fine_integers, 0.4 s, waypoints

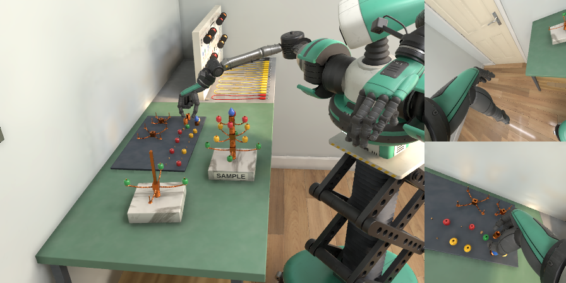R 365 -629 885, 20 16 -97, 65 -76 1, 16, tips 15 25 124, 15 69 126, 6 43 74, -10 40 66, -21 39 60. L 401 269 1187, 0 0 -100, -100 0 0, 96, tips 15 12 123, 21 -106 124, 4 -106 125, -13 -107 122, -28 -104 102. Base. Camera 995 698 1537, -43 -77 -47, -86 51 -6
36468,-62870,88542,-28452,-10526,-3825,1632,1469,2468,12450,1538,6898,12563,609,4301,7360,-1010,3985,6600,-2139,3919,5953,40063,26866,118701,-22217,22199,11,9600,1507,1202,12308,2109,-10567,12423,398,-10620,12530,-1253,-10691,12154,-2813,-10439,10221,0,0,0

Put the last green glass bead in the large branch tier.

37474,-62417,84571,-28460,-10506,-3804,1698,1492,2521,12455,1526,6862,12556,574,4347,7361,-1013,3984,6603,-2109,3931,5956,40067,26865,118700,-22218,22200,12,9600,1507,1202,12308,2109,-10567,12423,398,-10621,12530,-1253,-10691,12154,-2813,-10439,10221,-2,4,3
